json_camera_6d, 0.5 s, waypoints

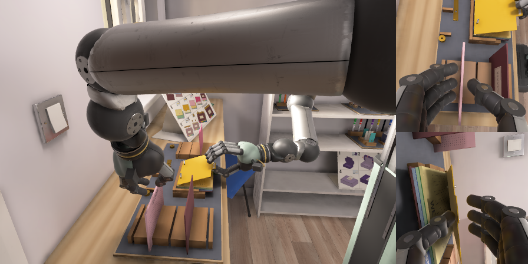R 43 92 738, -99 15 -7, -11 -92 -37, 16, tips 0 -18 144, 23 16 146, 0 15 146, -23 15 146. L -103 109 531, 6 57 82, 100 3 -9, 13, tips 0 16 145, 23 -14 146, 0 -14 146, -23 -14 147. Base. Camera 455, 0 -92 -38
{"right": {"position": [0.043, 0.092, 0.738], "rotation": [0.118, 0.353, -0.928, -0.111, -0.924, -0.366], "gripper": 0.016, "thumb": [0.000, -0.018, 0.144], "index": [0.023, 0.016, 0.146], "middle": [0.000, 0.015, 0.146], "ring": [-0.023, 0.015, 0.146]}, "left": {"position": [-0.103, 0.109, 0.531], "rotation": [0.075, -0.818, 0.570, 0.996, 0.030, -0.088], "gripper": 0.013, "thumb": [0.000, 0.016, 0.145], "index": [0.023, -0.014, 0.146], "middle": [0.000, -0.014, 0.146], "ring": [-0.023, -0.014, 0.147]}, "base": [0.000, 0.000, 0.000]}

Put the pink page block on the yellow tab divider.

{"right": {"position": [0.078, 0.093, 0.735], "rotation": [0.118, 0.353, -0.928, -0.110, -0.924, -0.365], "gripper": 0.017, "thumb": [0.000, -0.019, 0.144], "index": [0.023, 0.016, 0.146], "middle": [0.000, 0.016, 0.146], "ring": [-0.023, 0.016, 0.146]}, "left": {"position": [-0.104, 0.109, 0.531], "rotation": [0.075, -0.817, 0.572, 0.996, 0.031, -0.086], "gripper": 0.013, "thumb": [0.000, 0.016, 0.145], "index": [0.023, -0.014, 0.146], "middle": [0.000, -0.014, 0.146], "ring": [-0.023, -0.015, 0.147]}, "base": [0.000, 0.000, 0.000]}
